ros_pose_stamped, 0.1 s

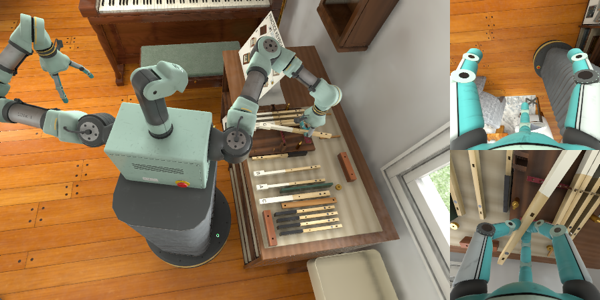R 306 -538 141, -1 1 -100, 100 -8 -1, 6, tips 0 -16 145, 7 6 142, -6 6 142. L 289 454 300, 0 0 -100, 64 -77 0, 142, tips 0 82 147, 71 -41 147, -71 -41 147. Base. Camera -346 -190 1082, 47 1 -88, 11 -99 5
right_pose: {position: {x: 0.3057, y: -0.5381, z: 0.1413}, orientation: {x: -0.736, y: -0.677, z: 0.001, w: 0.006}}
right_gripper: {position: 0.0059}
right_thumb: {thumb_x: 0.0000, thumb_y: -0.0162, thumb_z: 0.1450}
right_index: {index_x: 0.0065, index_y: 0.0057, index_z: 0.1423}
right_middle: {middle_x: -0.0055, middle_y: 0.0058, middle_z: 0.1425}
left_pose: {position: {x: 0.2893, y: 0.4539, z: 0.3001}, orientation: {x: 0.939, y: 0.343, z: -0.002, w: 0.001}}
left_gripper: {position: 0.1421}
left_thumb: {thumb_x: 0.0000, thumb_y: 0.0820, thumb_z: 0.1466}
left_index: {index_x: 0.0711, index_y: -0.0410, index_z: 0.1465}
left_middle: {middle_x: -0.0711, middle_y: -0.0410, middle_z: 0.1465}
base: {forward: 0.0000, left: 0.0000, turn_left: 0.000}

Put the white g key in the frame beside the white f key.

right_pose: {position: {x: 0.3583, y: -0.4916, z: 0.1349}, orientation: {x: -0.649, y: -0.761, z: 0.003, w: 0.010}}
right_gripper: {position: 0.0114}
right_thumb: {thumb_x: 0.0000, thumb_y: 0.0117, thumb_z: 0.1267}
right_index: {index_x: 0.0005, index_y: -0.0143, index_z: 0.1323}
right_middle: {middle_x: -0.0005, middle_y: -0.0152, middle_z: 0.1325}
left_pose: {position: {x: 0.2893, y: 0.4541, z: 0.2999}, orientation: {x: 0.939, y: 0.343, z: -0.002, w: 0.001}}
